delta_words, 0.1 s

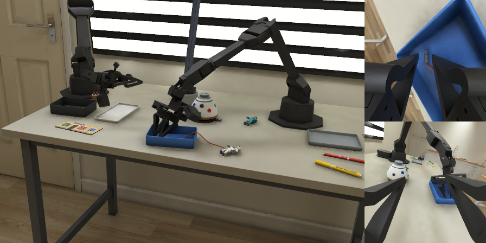R -159 388 1407, 95 4 -31, -28 -32 -91, 66. L -66 518 1219, -44 87 -24, 62 48 62, 22. Camera 542, 1 36 93, 100 -3 0

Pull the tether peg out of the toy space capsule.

R right 0 tipaway 0 L right 9 up 29 away 1 tipaway 1 ccw 3 tipleft 1 open 12
